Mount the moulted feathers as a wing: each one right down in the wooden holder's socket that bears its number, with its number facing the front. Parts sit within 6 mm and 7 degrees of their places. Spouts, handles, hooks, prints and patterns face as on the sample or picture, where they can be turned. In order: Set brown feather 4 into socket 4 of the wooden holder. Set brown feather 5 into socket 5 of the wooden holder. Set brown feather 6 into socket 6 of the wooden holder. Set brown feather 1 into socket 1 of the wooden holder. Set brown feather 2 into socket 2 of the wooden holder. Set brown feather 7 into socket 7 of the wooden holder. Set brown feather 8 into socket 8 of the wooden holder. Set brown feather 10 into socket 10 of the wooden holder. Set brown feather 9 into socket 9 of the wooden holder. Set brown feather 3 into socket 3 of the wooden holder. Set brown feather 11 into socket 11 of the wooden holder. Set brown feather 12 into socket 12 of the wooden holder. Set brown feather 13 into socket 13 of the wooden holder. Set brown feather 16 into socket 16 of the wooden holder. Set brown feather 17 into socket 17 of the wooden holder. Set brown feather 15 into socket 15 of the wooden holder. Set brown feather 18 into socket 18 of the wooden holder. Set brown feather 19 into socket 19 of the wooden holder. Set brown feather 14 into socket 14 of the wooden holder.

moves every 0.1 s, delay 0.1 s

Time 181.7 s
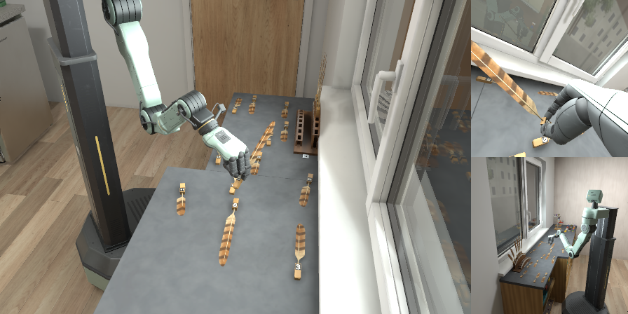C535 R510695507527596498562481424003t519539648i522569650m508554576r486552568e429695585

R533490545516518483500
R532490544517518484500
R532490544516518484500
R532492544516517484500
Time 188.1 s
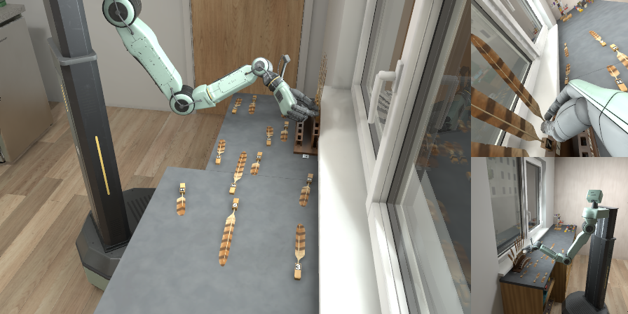C535 R576687586592539496481534408000t521544648i522565650m508552589r487548579e450693620

R501505502t499504499i500495499r500500496
Ri500496499m500500496r500500497
Rt498504499i500495499m500500496r500500497
Rt499505498i501493498m500500496r500501497
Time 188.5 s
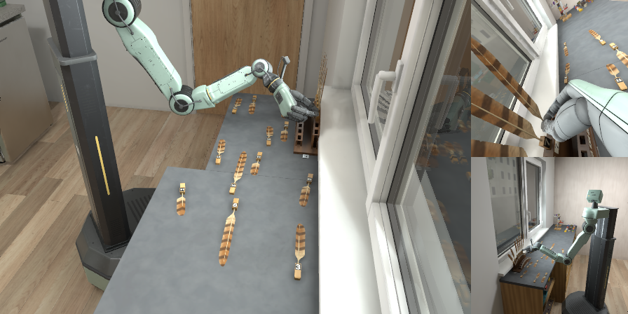C535 R577688586592539496481534408000t522546648i523562649m508552584r487548574e450693620

Ri501494498m500500496r500501497
Rt499502500i501496499m500500498r500500498
R500503501t499500500i500499499m500500501r500499501
R499503501t500499500i500501500m500500503
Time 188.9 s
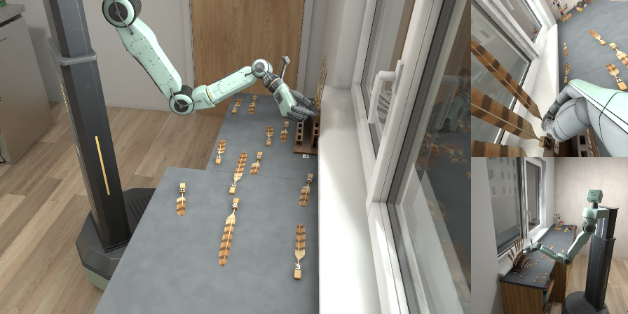C535 R576688586592539496481534408000t522548647i523561649m508552580r487549571e450693620

R498503500t500498500m500500502r500500502
R495502500t499498500i499502500
R491501499t499497500
R486500497t499496500i499505500
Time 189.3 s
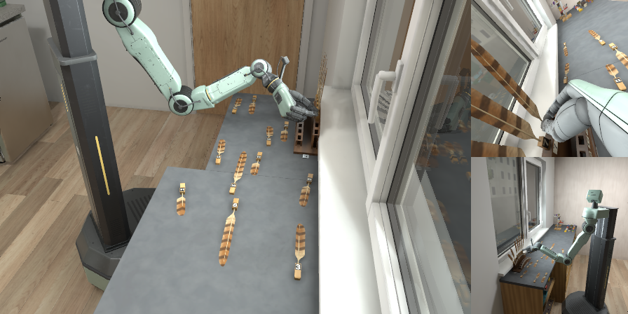C535 R575689586592540496481534408000t522546647i522563649m508552582r487549573e448694620

R478499490498498501500t499492501i499510501m500500503r500500503
R470500483496495504500t498488501i498514501m500500505r500500504
R466503475493490508500t498489501i498513501m500500505r500500505
R465505469489486512500
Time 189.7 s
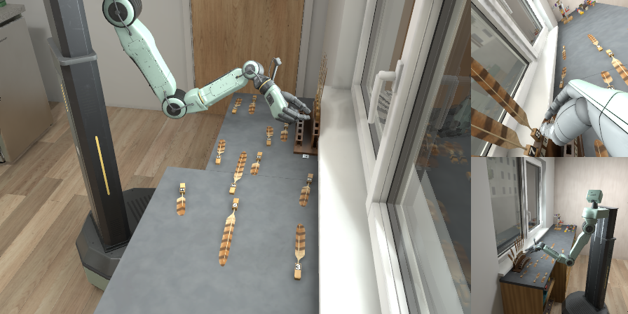C535 R564689581590544499485529406009t520535648i521575650m508552586r487549577e438699617

R468505469486483514500t500498500m500500502r500500502
R471505471486483514500
R474505473486483515500m500500501
R476505474485482515500
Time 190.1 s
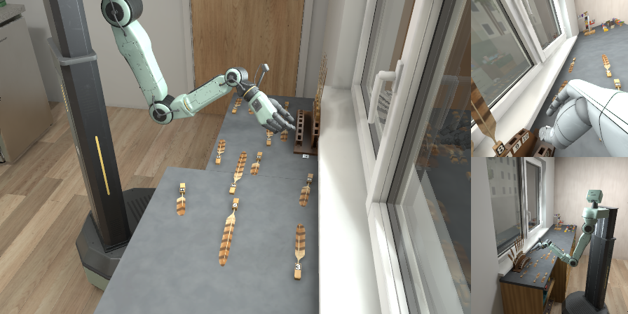C535 R550692568578562510506509401016t520531648i520580650m508552589r487549579e429701612

R476506474485482515500
R477506474485482516500
R478505474485482516500
R477505474484481516500
